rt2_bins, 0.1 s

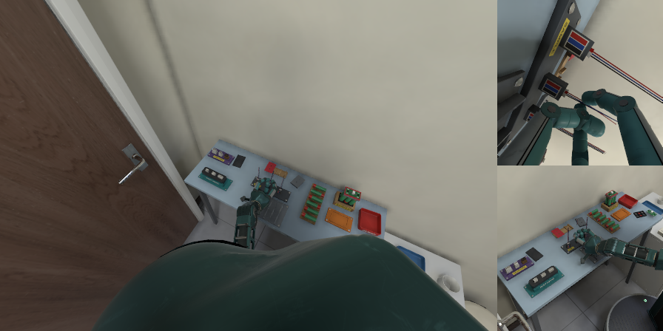R 386 -373 65, 44 -89 -12, 7 -10 99, 14, tips 0 22 117, 10 6 150, -11 6 152. Base. Head -35 55. Camera 89 -41 824, 47 -33 -82, -57 -82 0

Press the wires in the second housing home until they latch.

0 123 134 130 129 127 124 230 128 128 129 128 128 128 128 128 128 128 128 128 128 128
